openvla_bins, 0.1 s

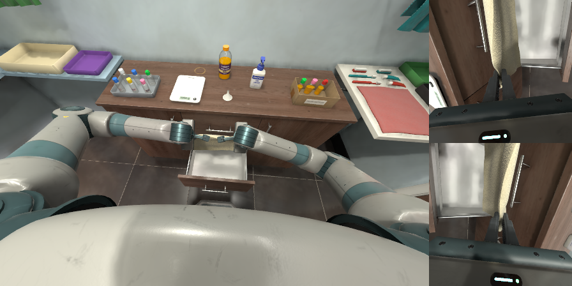R 115 -24 753, 3 -1 100, 5 -100 -1, 10. L -109 -35 760, 3 0 100, -4 100 0, 8. Base. Head 4 60. Camera 1376, 0 -50 -87

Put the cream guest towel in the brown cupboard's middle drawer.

128 131 134 128 128 128 12 128 131 134 128 128 128 9 128 128 128 128 128
